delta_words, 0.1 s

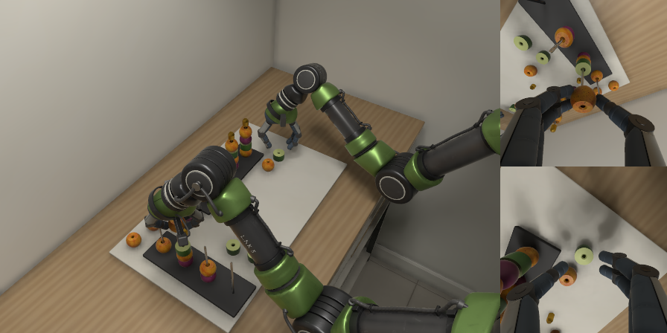R 85 830 916, 0 100 0, 100 0 8, 45, tips 0 -31 145, 12 30 147, -12 30 147. L -158 714 537, -9 94 32, -97 -1 -25, 29, tips 0 24 145, 12 -22 147, -12 -21 147. Base. Camera 900, 0 71 70, 100 0 0

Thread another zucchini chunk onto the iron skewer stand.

R left 1 down 7 open 1t500500500i500500500m500499500 L right 1 down 4 tipaway 0 close 15t500491497i500508497m500508498 B500500500
